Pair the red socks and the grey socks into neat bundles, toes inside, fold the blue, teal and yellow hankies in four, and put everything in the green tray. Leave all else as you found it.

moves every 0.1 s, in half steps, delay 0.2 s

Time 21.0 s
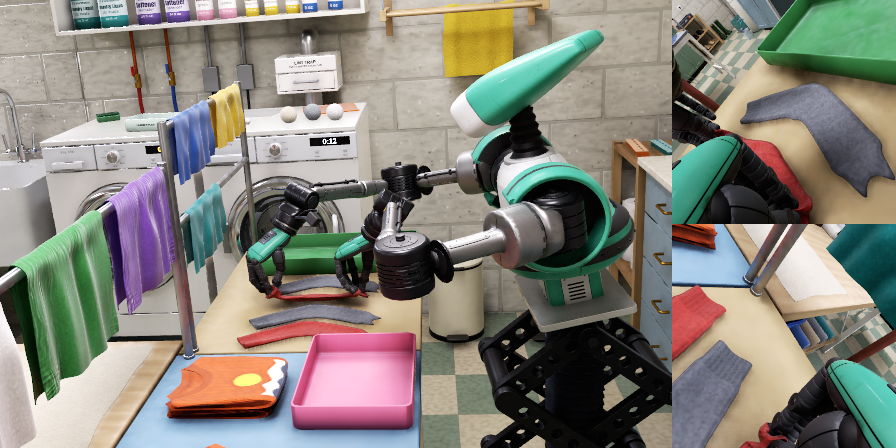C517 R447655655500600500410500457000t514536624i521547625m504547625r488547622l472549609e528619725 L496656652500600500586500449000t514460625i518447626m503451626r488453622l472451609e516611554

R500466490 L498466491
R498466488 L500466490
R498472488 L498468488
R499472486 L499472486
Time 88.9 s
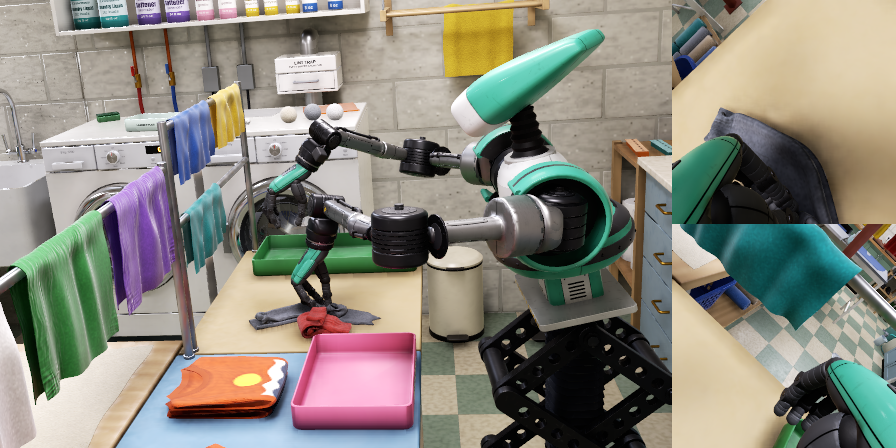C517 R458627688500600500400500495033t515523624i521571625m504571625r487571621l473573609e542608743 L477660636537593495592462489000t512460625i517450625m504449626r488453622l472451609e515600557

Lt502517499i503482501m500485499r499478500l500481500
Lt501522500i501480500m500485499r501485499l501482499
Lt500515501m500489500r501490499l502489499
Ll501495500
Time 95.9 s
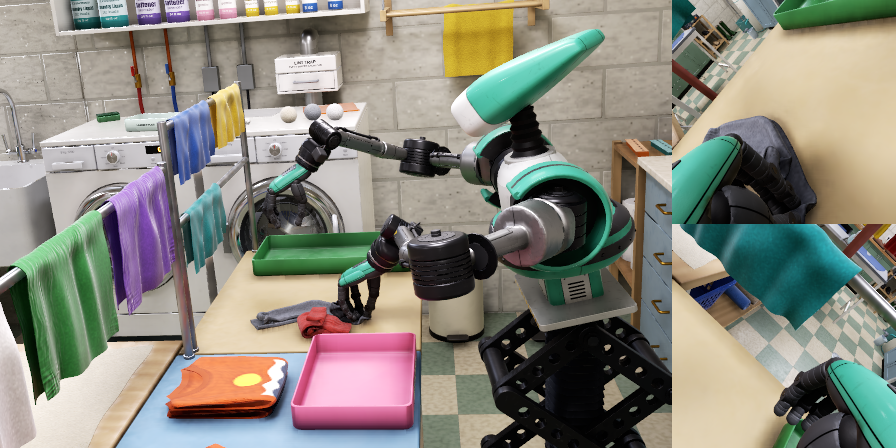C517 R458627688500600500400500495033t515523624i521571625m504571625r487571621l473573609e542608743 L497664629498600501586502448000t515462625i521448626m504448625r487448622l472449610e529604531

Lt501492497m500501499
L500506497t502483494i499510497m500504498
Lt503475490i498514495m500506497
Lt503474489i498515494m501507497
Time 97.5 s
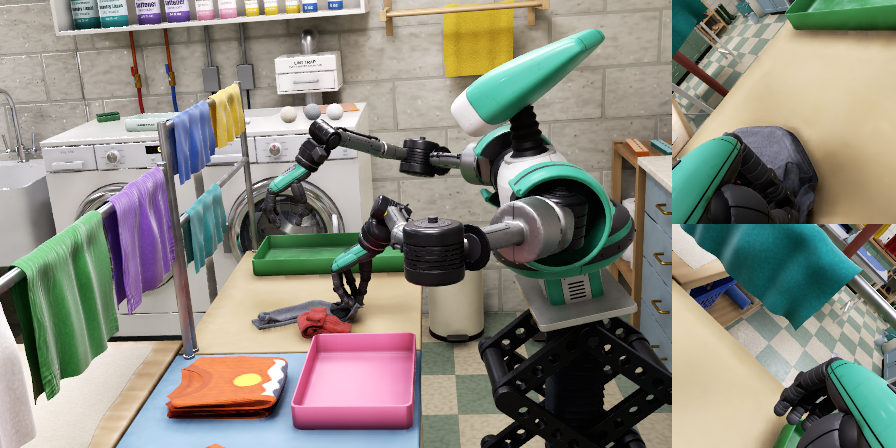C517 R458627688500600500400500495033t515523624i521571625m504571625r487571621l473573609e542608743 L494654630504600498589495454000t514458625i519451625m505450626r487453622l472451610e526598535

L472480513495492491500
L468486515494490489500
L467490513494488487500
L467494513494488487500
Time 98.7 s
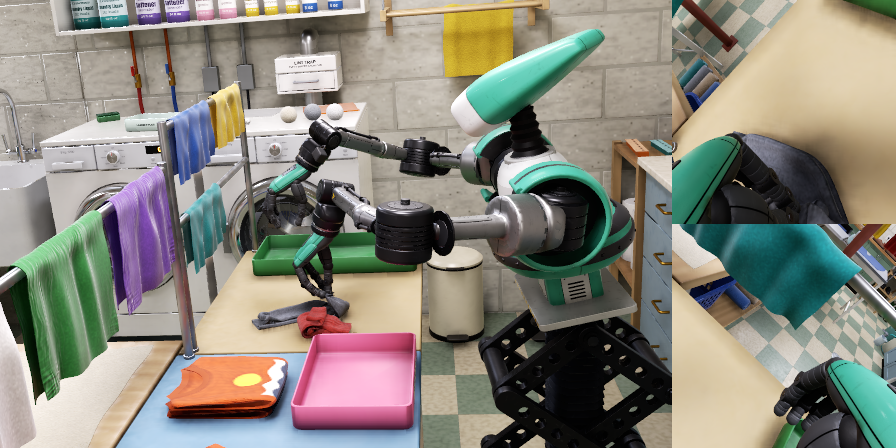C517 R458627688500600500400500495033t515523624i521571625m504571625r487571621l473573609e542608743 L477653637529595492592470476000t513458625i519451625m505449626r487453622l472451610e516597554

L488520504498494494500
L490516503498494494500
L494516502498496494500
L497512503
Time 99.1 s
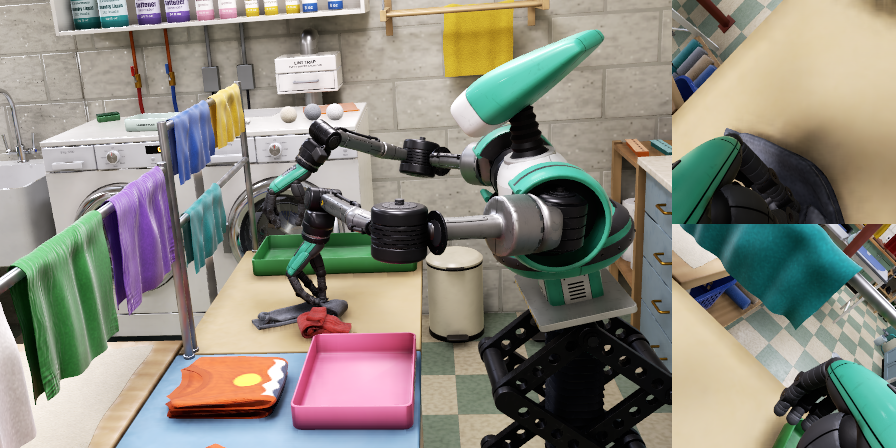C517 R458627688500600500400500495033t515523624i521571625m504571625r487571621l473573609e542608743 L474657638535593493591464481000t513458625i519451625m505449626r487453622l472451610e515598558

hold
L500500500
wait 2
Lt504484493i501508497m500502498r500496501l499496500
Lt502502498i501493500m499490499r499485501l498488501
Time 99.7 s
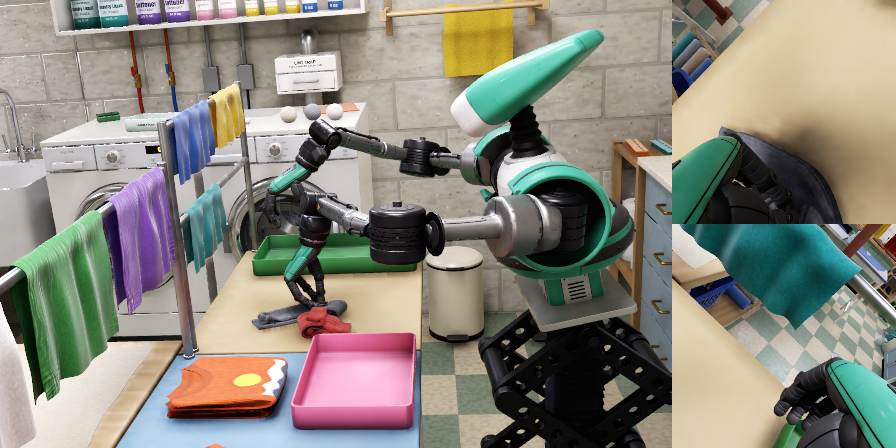C517 R458627688500600500400500495033t515523624i521571625m504571625r487571621l473573609e542608743 L474659638537593492591463482000t513458625i519451625m505449626r487453622l472451610e515599559

Lt502517500i501482502m499480501r499475502l500477500
Lt502521501i501480501m500485500r500484499
Lt501516501i501484500m500489500r501492498
Lt500507500r501496498l501495499
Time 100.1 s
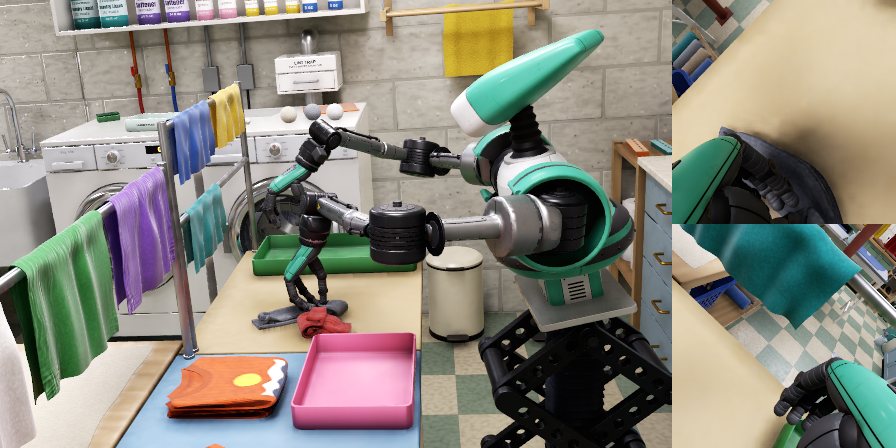C517 R458627688500600500400500495033t515523624i521571625m504571625r487571621l473573609e542608743 L474659638537593492591463482023t515472625i521436626m504432626r487432623l471431610e515599559

hold
hold
Li500499500
hold
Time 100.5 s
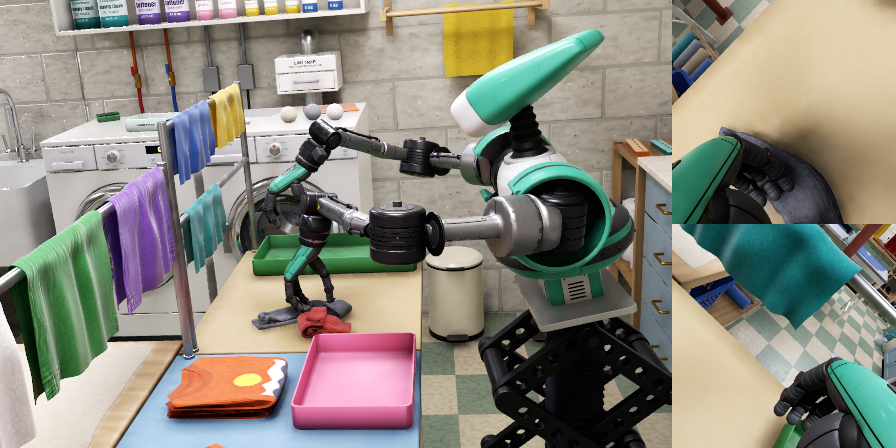C517 R458627688500600500400500495033t515523624i521571625m504571625r487571621l473573609e542608743 L474659638537593492591463482036t515479625i521428626m504428626r488428621l472426609e515599559

L500498500
L500496500
hold
L502494499
L502492499
L502490499
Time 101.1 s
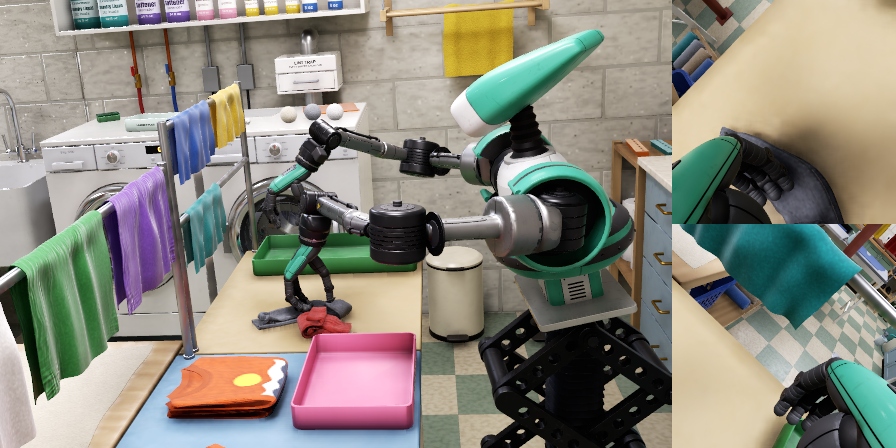C517 R458627688500600500400500495033t515523624i521571625m504571625r487571621l473573609e542608743 L474658638537593492591463482036t515479625i521428626m504428626r488428621l472426609e515599559

L502488499
L502484499
L500480500
L500478500500498500500
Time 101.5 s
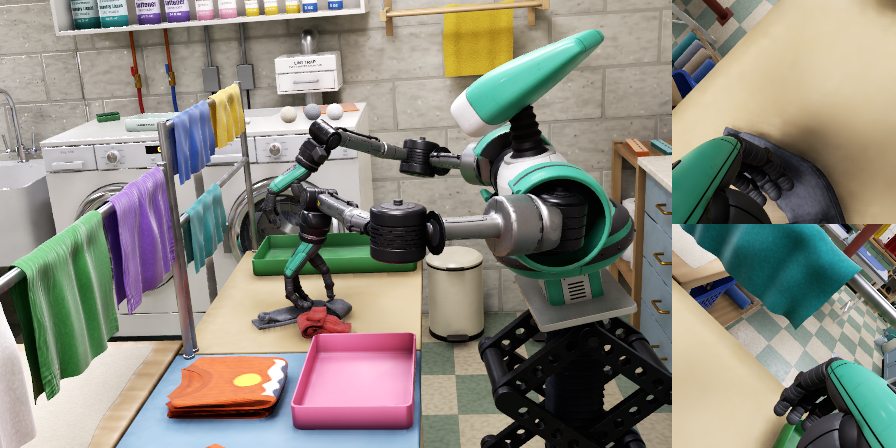C517 R458627688500600500400500495033t515523624i521571625m504571625r487571621l473573609e542608743 L474656638537593492591463482036t515479625i521428626m504428626r488428621l472426609e515598559

L499476498501496502500
L496474498501494504500
L493474498501492507500
L490474498501492507500
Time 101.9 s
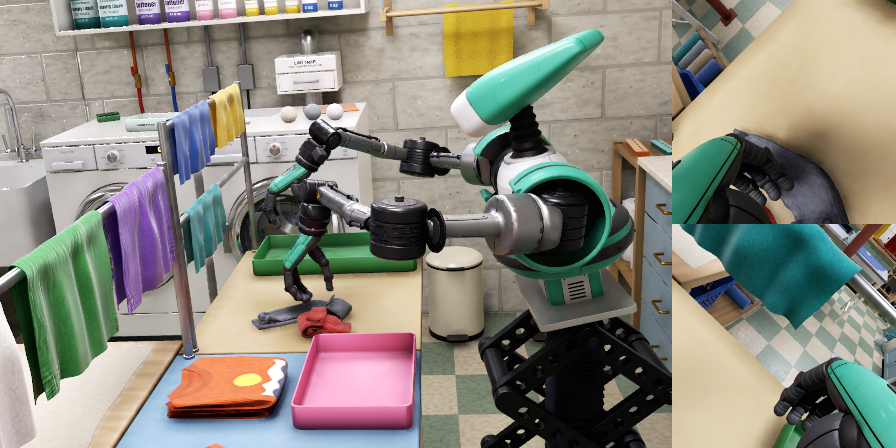C517 R458627688500600500400500495033t515523624i521571625m504571625r487571621l473573609e542608743 L474651637535593494592464484036t515479625i521428626m504428626r488428621l472426609e515596559

L493482498502494506500
hold
hold
L494498499500494503500
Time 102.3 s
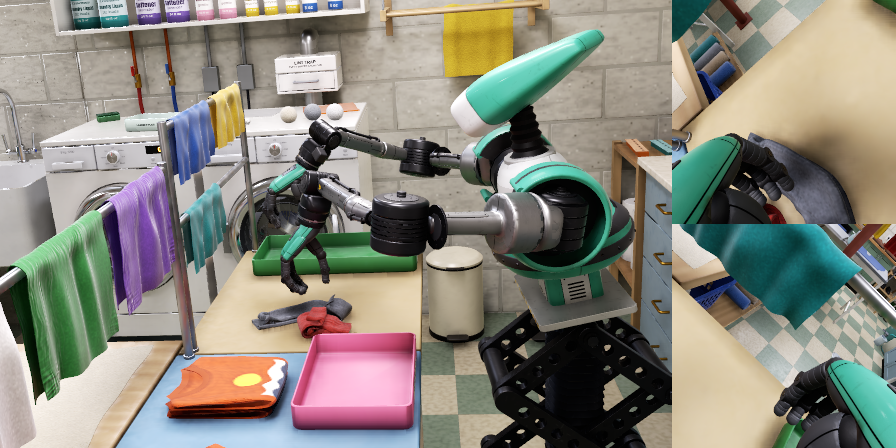C517 R458627688500600500400500495033t515523624i521571625m504571625r487571621l473573609e542608743 L472648637532595496594468488036t515479625i521428626m504428626r488428621l472426609e516595558

L486498498499488506500
L475498494499484508500e501488504
L465502492499480508500
L457502491499478508500
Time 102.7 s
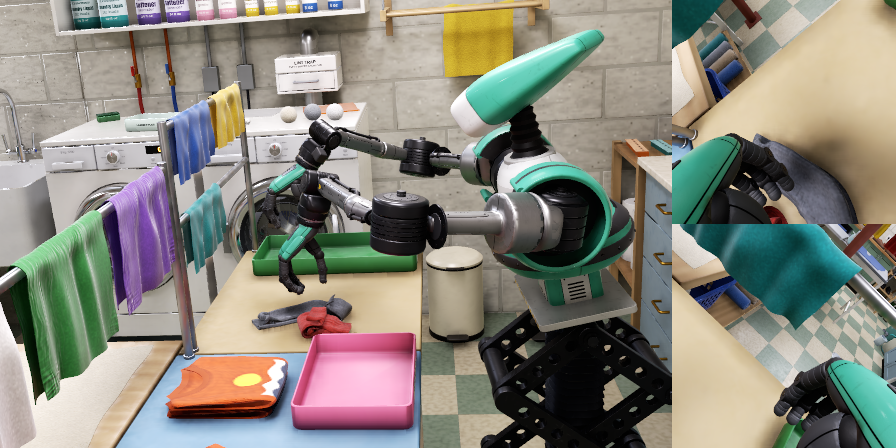C517 R458627688500600500400500495033t515523624i521571625m504571625r487571621l473573609e542608743 L469648637529596498596471494036t515479625i521428626m504428626r488428621l472426609e516594559

L454506491499474508500
L448506490500474510500
L448508490500472510500
L451508490499474511500
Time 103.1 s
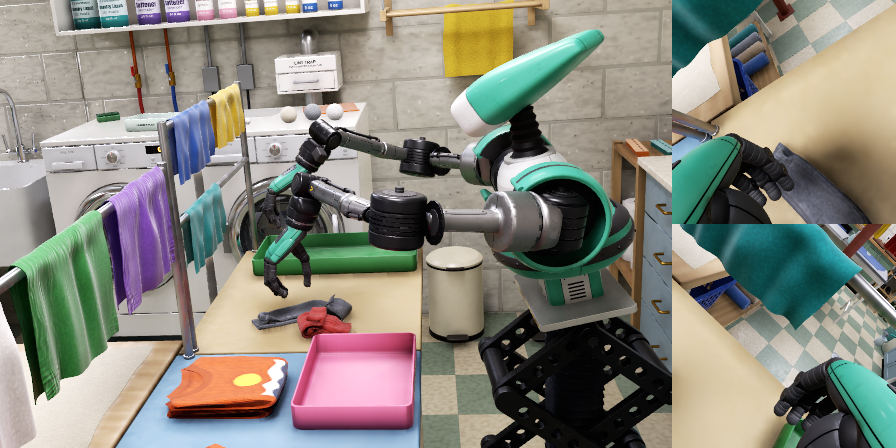C517 R458627688500600500400500495033t515523624i521571625m504571625r487571621l473573609e542608743 L459649635523597502597477512036t515479625i521428626m504428626r488428621l472426609e515594562

L454508491498476510500
L463510492499480508500
L469512494498484507500
L476514496498486507500
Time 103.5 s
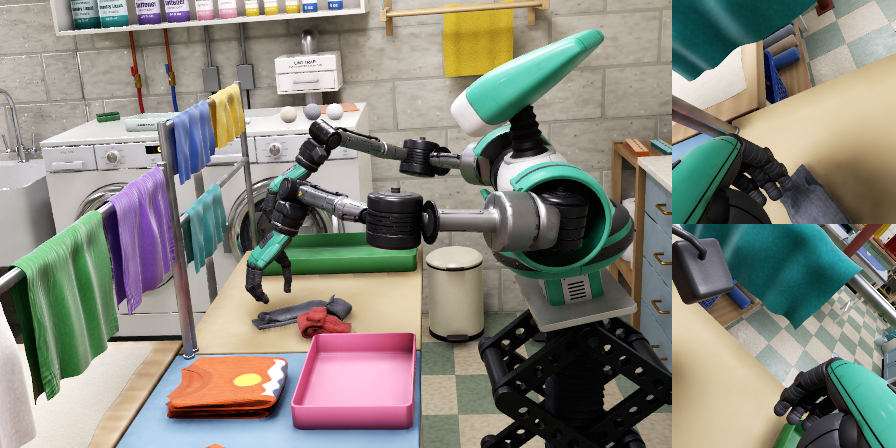C517 R458627688500600500400500495033t515523624i521571625m504571625r487571621l473573609e542608743 L450651633516599505594483528036t515479625i521428626m504428626r488428621l472426609e514595566

L478516495498486507500
L482520497498488507500
L483522498498490507500e498504514
L486524498498492507500e498502514
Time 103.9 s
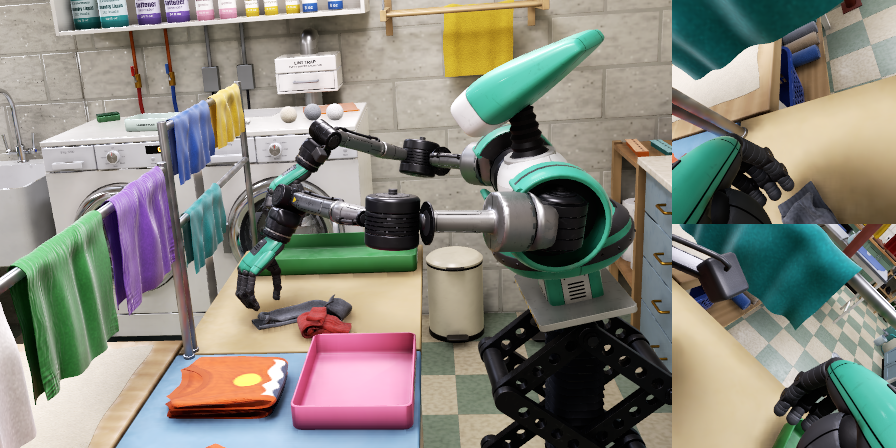C517 R458627688500600500400500495033t515523624i521571625m504571625r487571621l473573609e542608743 L445654632511599504592488537036t515479625i521428626m504428626r488428621l472426609e513597570

L490524498498494504500
L495516497
hold
L500500500
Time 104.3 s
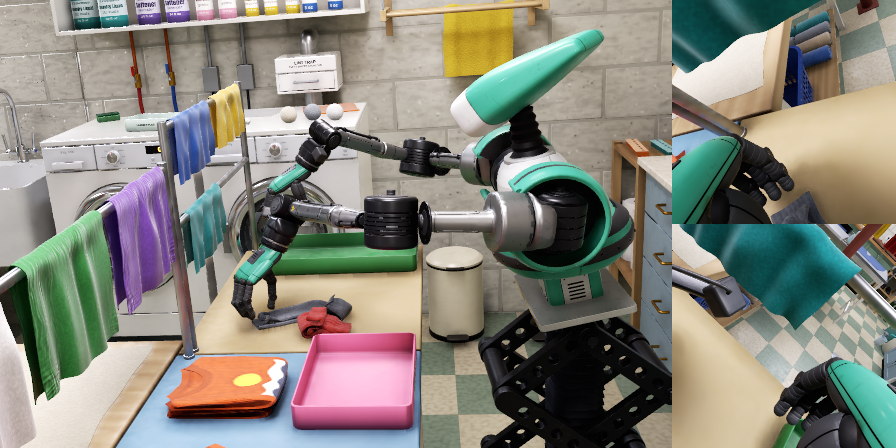C517 R458627688500600500400500495033t515523624i521571625m504571625r487571621l473573609e542608743 L442659631509600504590491542036t515479625i521428626m504428626r488428621l472426609e513598572

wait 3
L501498502
hold
hold
L500498500
hold
hold
L500502500
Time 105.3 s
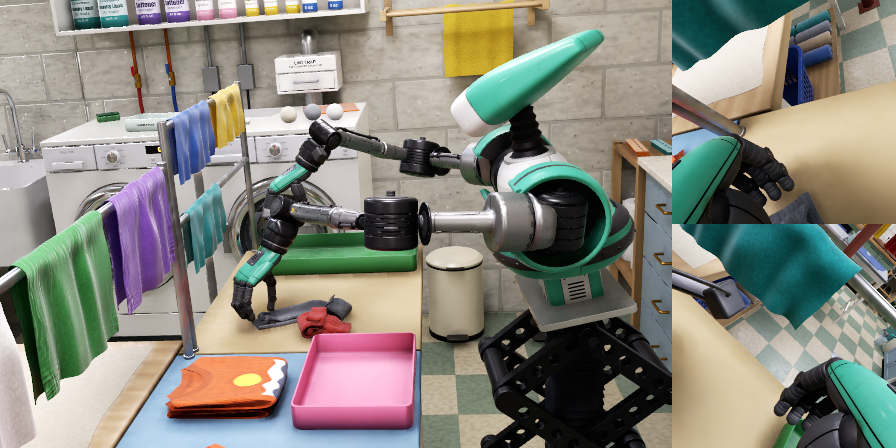C517 R458627688500600500400500495033t515523624i521571625m504571625r487571621l473573609e542608743 L442659632508600504590491542036t515479625i521428626m504428626r488428621l472426609e513598572

L500506500
L502510499
L502510499
L500512500
L500512500
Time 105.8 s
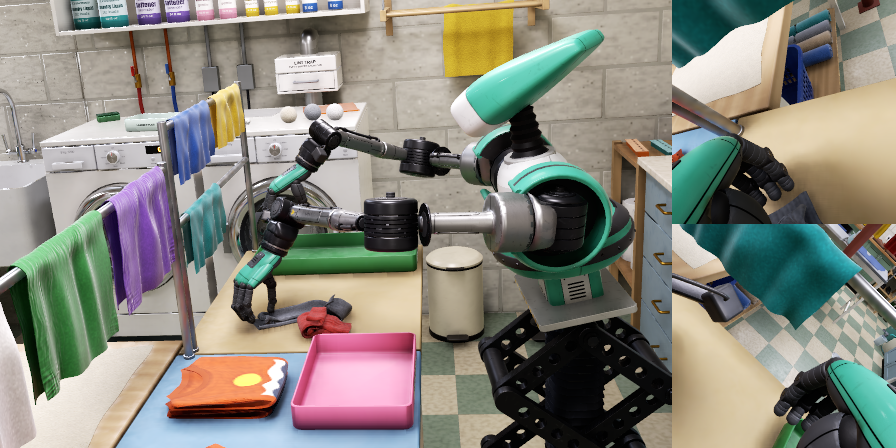C517 R458627688500600500400500495033t515523624i521571625m504571625r487571621l473573609e542608743 L442661631508600504591491542036t515479625i521428626m504428626r488428621l472426609e513599572

L501512502
L503510500
L502510499
L500508500
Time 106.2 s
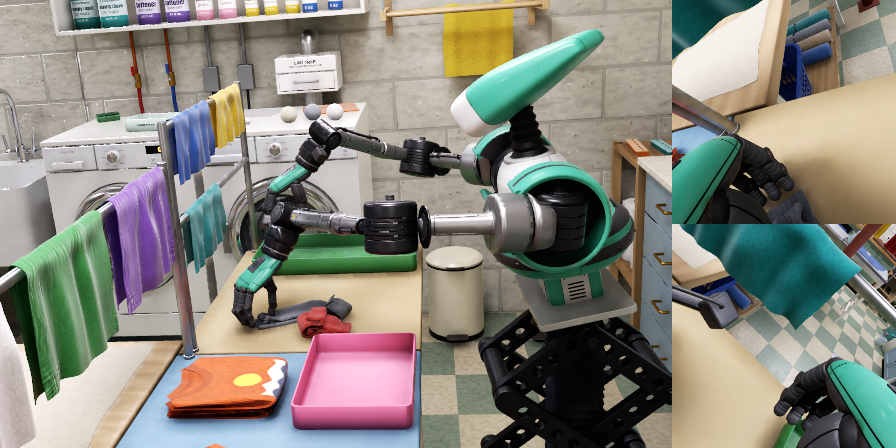C517 R458627688500600500400500495033t515523624i521571625m504571625r487571621l473573609e542608743 L442663632508600504590491542036t515479625i521428626m504428626r488428621l472426609e513600573

hold
hold
L502506499500500500500
hold
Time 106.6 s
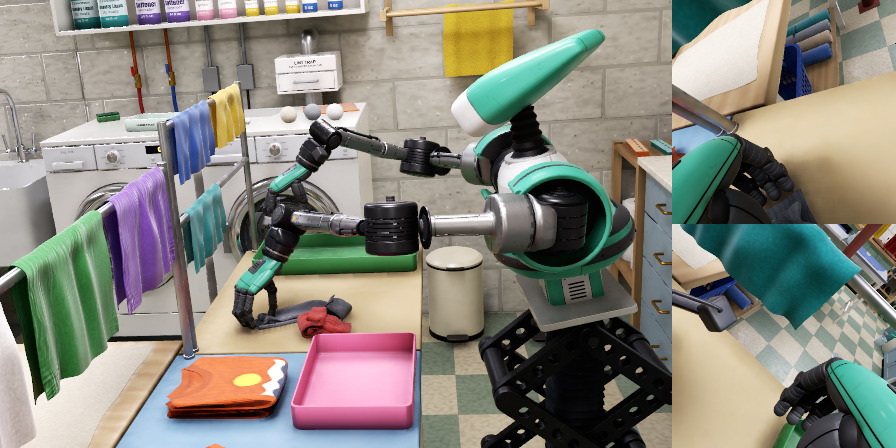C517 R458627688500600500400500495033t515523624i521571625m504571625r487571621l473573609e542608743 L442663632508600504591491542035t515479625i521429625m504428625r488428621l472426609e513601573

hold
L503506500t500496500i500502500m500503500r500502500l500503500
L506506501t500494500i500505500m500505500r500504500l500506500
L507506502500500497500m500505500
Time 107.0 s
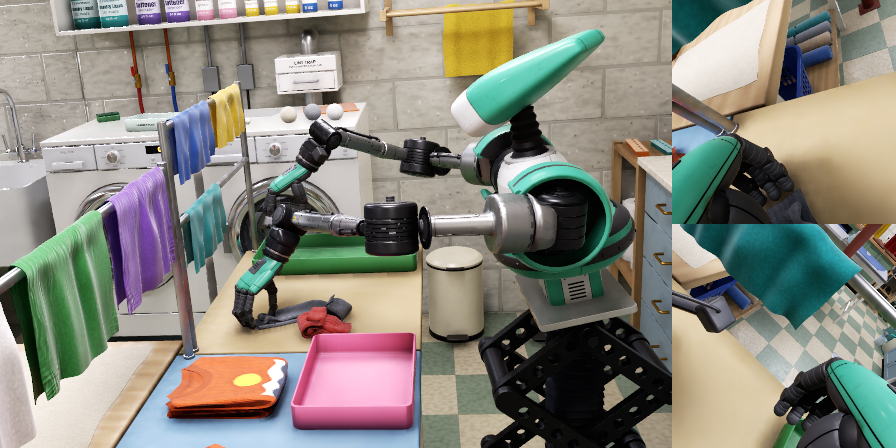C517 R458627688500600500400500495033t515523624i521571625m504571625r487571621l473573609e542608743 L442663632507600504591492542035t515478625i521429625m504429625r488428621l472426609e513600572

L507506502501500494500t500495500i500505500m500505500r500504500l500505500
L507506502t500495500i500505500m500505500r500504500l500505500
L507506502501500494500t500495500i500506500m500505500r500504500l500505500
L507506502502500493500t500495500i500506500m500506500r500504500l500505500
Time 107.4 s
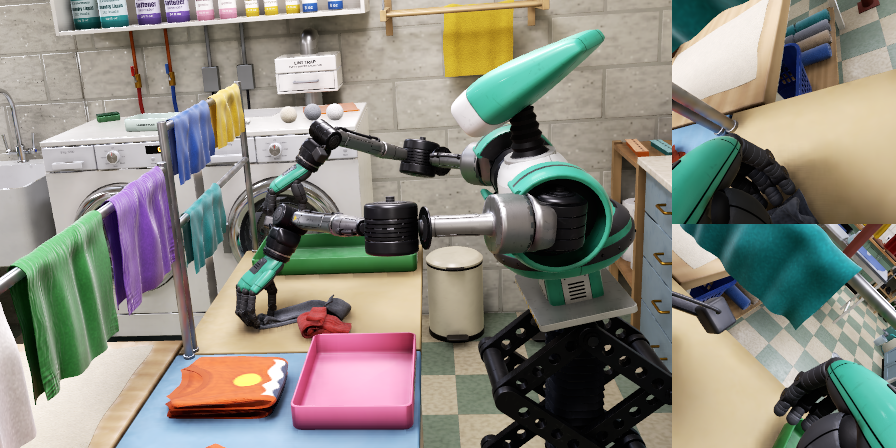C517 R458627688500600500400500495033t515523624i521571625m504571625r487571621l473573609e542608743 L443663632508600504590491542023t515471625i521432626m504436626r488433621l472434609e513601572

L505506503504500492500t500495500i500506500m500506500r500504500l500505500
L507506502504500492500t500495500i500506500m500506500r500504500l500505500
L507506502502500490500t500494500i500506500m500506500r500504500l501505500
L506506501502500490500t500494500i500506500m500506500r500504500l501505500
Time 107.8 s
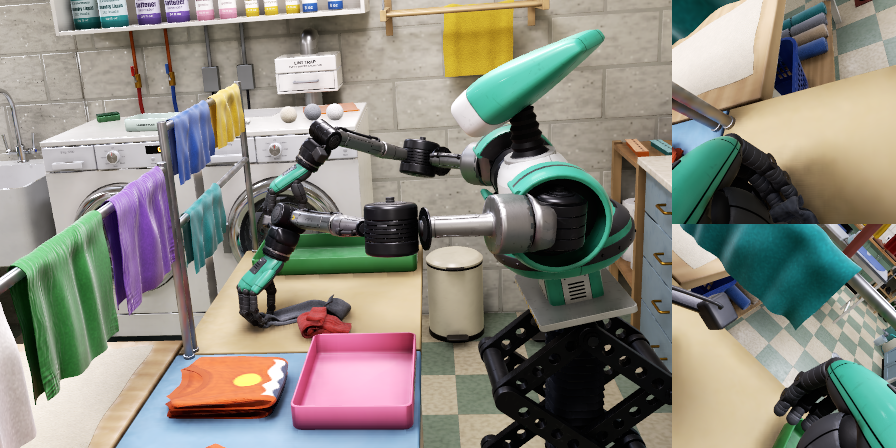C517 R458627688500600500400500495033t515523624i521571625m504571625r487571621l473573609e542608743 L444663632512599506590486542010t515466625i521440626m504443626r488439621l472440609e513601572

L504506502504500489500t500494499i500506499m500506499r500504500l500505500
L504506502504500489500t500493499i500506499m500507499r500504500l500505500
L504506502504500489500t500492499i500506499r500504500l500505500
Lt500496499i500506499r500504500l500504500
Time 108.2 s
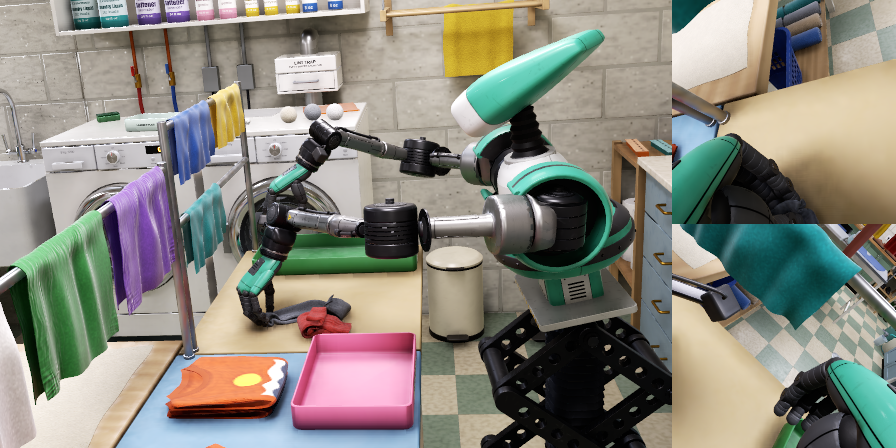C517 R458627688500600500400500495033t515523624i521571625m504571625r487571621l473573609e542608743 L445664633519598509589479541000t515463625i521446626m504449626r488444621l472447609e513602573

L504506502502502496500t500495498i499504499m501502499r500505500l500503500
Lt500486496i499506498m501505498r500507500
Lt501477492i499509496m501506497
Lt502472489i499513495m501508496
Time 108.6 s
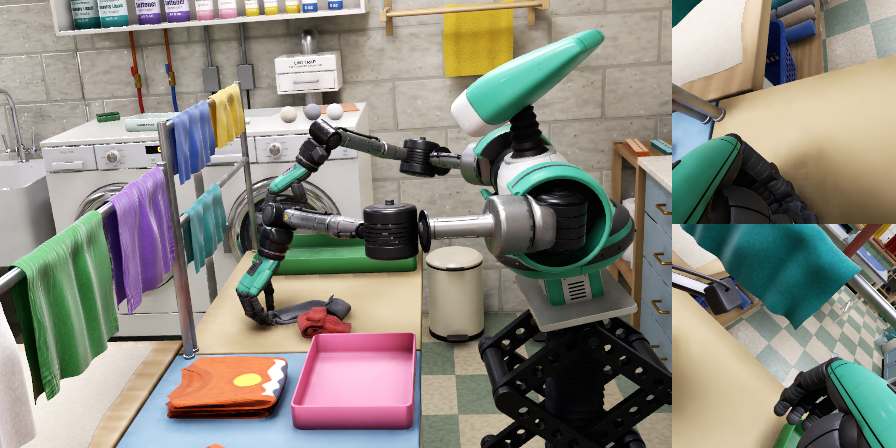C517 R458627688500600500400500495033t515523624i521571625m504571625r487571621l473573609e542608743 L445664633521597510588476540000t515464626i521447626m504451626r487450622l472451609e513602573

hold
hold
L503494503497500503500
L505482503495502507500
L508470504495504509500
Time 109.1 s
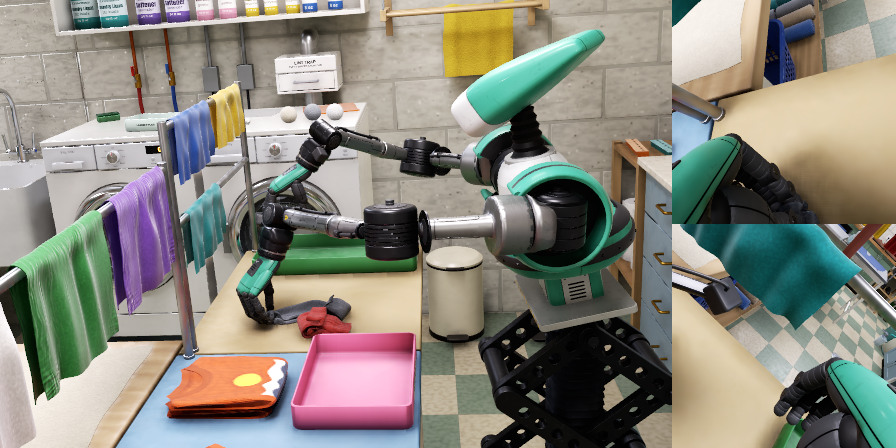C517 R458627688500600500400500495033t515523624i521571625m504571625r487571621l473573609e542608743 L445664633522597510588476541000t516462626i522448626m505450626r488453621l472451609e513602573

L512466503496504511500
L515462503494506515500e503470485
L519464505494508518500e503470485
L521466507494510518500e505472483
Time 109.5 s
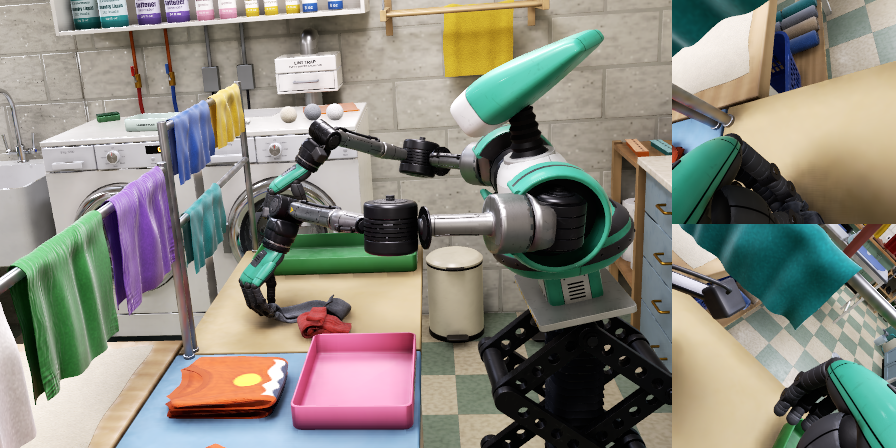C517 R458627688500600500400500495033t515523624i521571625m504571625r487571621l473573609e542608743 L447658634515599506591484539000t516462626i522447626m505450627r488453621l472451609e513598570

L525466508494510518500
L527472509492512519500
L530474509493512521500
L529480507494512518500
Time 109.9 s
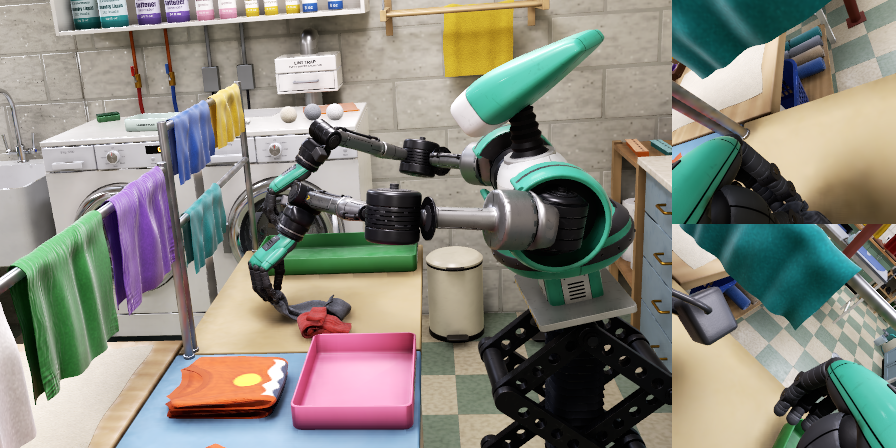C517 R458627688500600500400500495033t515523624i521571625m504571625r487571621l473573609e542608743 L451651635501600501594498533000t516462626i522447626m505450627r488453621l472451609e514592567

L527484509495512517500
L526488507497512515500
L525490508497512515500
L521492507497510512500
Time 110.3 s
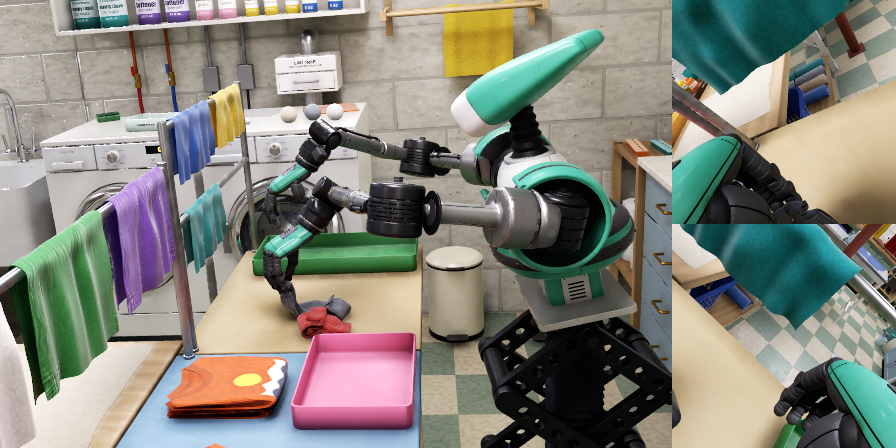C517 R458627688500600500400500495033t515523624i521571625m504571625r487571621l473573609e542608743 L456647637488599497596512524000t516462626i523447626m505450627r488453621l472451609e515589564

L519496505498510510500
L512498503
hold
hold
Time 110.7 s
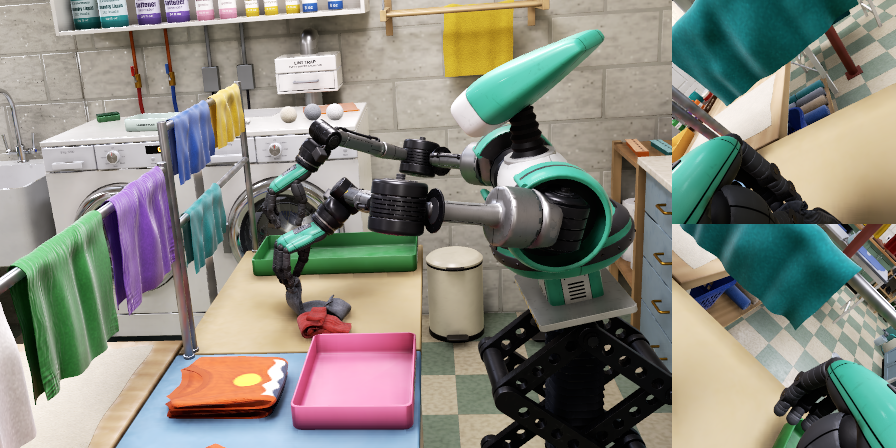C517 R458627688500600500400500495033t515523624i521571625m504571625r487571621l473573609e542608743 L460646638479598496596521517000t516462626i523447626m505450627r488453621l472451609e516588562

hold
L508500501500504503500
L517500502498508507500e503490495
L522498502499510511500
L524498504499512511500
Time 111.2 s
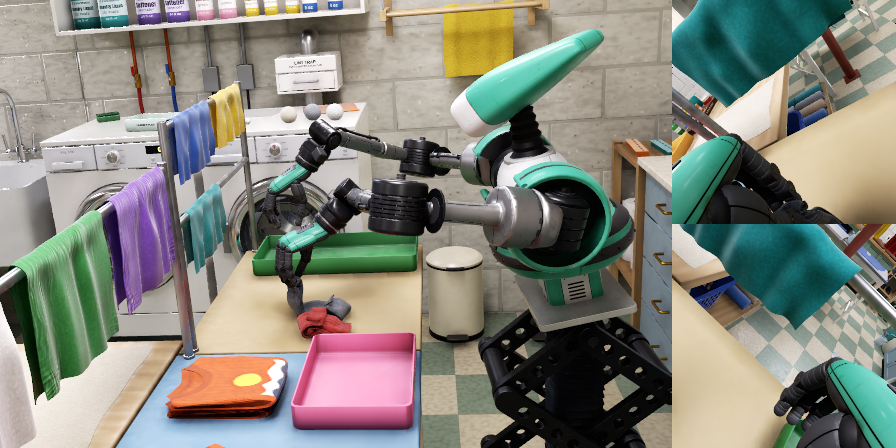C517 R458627688500600500400500495033t515523624i521571625m504571625r487571621l473573609e542608743 L462646638477597496596523514000t516462625i523447626m505450627r488453621l472451609e516588561

L527500502499514511500
L528502500500516513500
L532502498501516514500
L532502498500518516500
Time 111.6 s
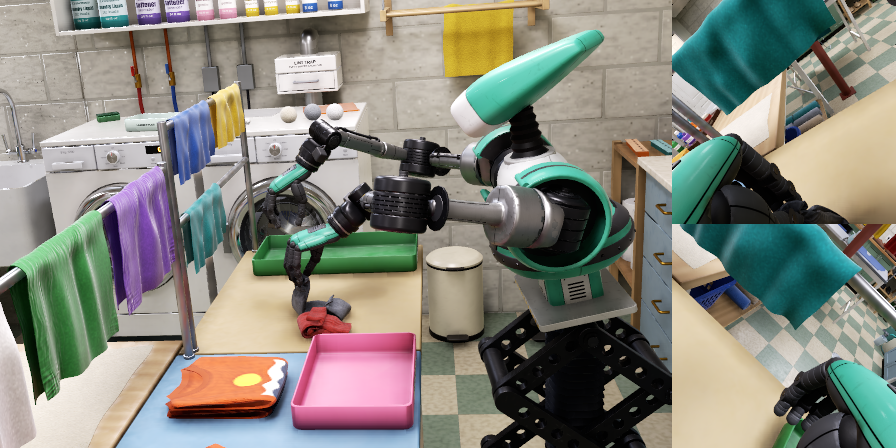C517 R458627688500600500400500495033t515523624i521571625m504571625r487571621l473573609e542608743 L466645639470595498595530506000t516461625i523447626m505450627r488453621l472451609e517587558

L532504495500518516500
L529510492501518514500e508502475
L528514490503518516500e509502473
L528516490503518516500e507508471
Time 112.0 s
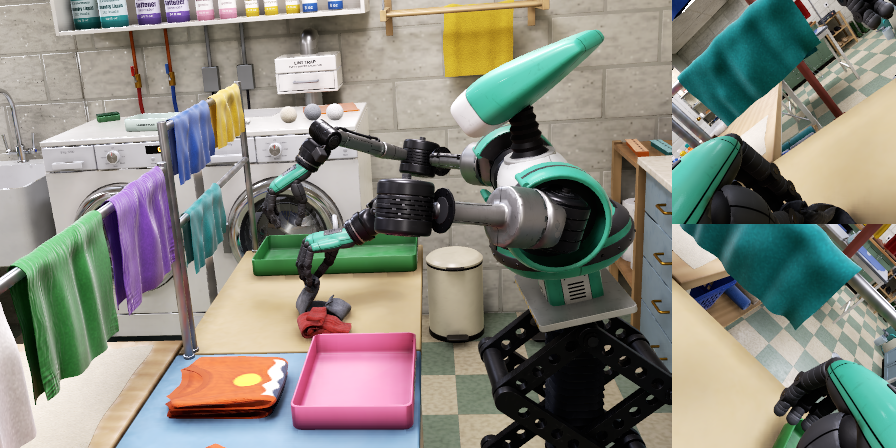C517 R458627688500600500400500495033t515523624i521571625m504571625r487571621l473573609e542608743 L472646639459591502591541494000t516461625i523447626m505450627r488453621l472451609e519587553

Re500494500 L528520490503518513500e507512474
L525522490502518512500
L524524488503516510500
L524530488503514510500
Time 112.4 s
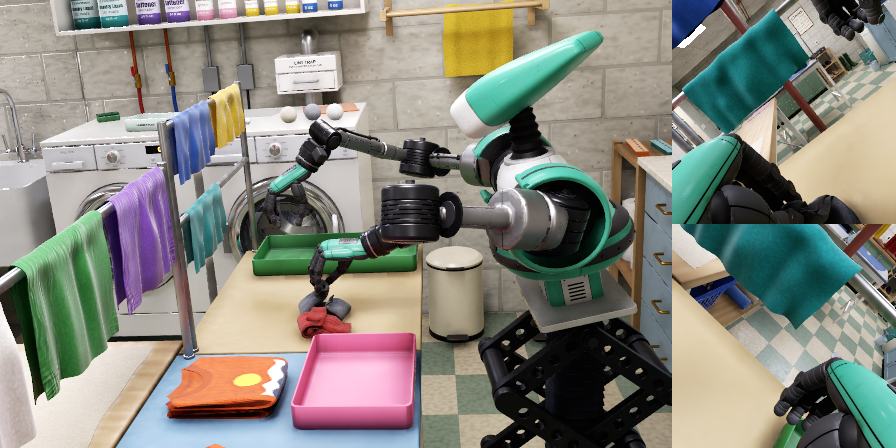C517 R458627688500600500400500495033t515523624i521571625m504571625r487571621l473573609e542608743 L477650637451587510585550483000t517461625i523447626m505450627r488453621l472451609e520589548

L517528489502512509500
L514524492502512506500
L509514495
L504506499501502502500
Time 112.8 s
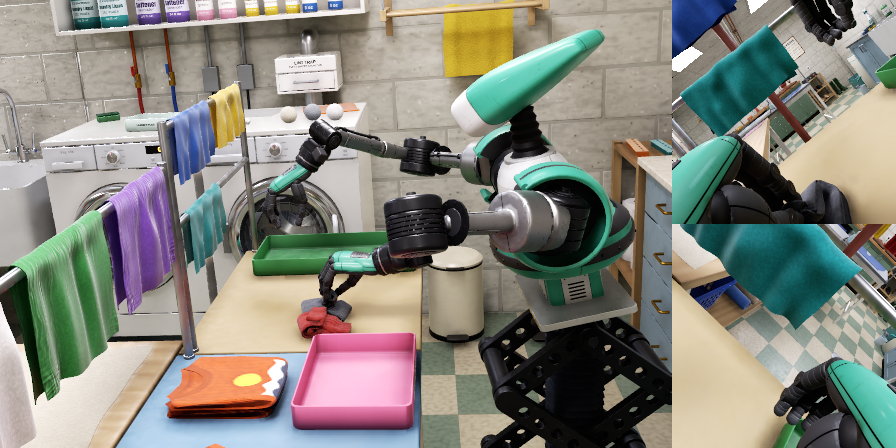C517 R458627688500600500400500495033t515523624i521571625m504571625r487571621l473573609e542608743 L481655635446583516579556476000t517461625i523446627m505450627r488453621l472451609e522593543

hold
hold
L504500499500502500500
L507500499e500492500
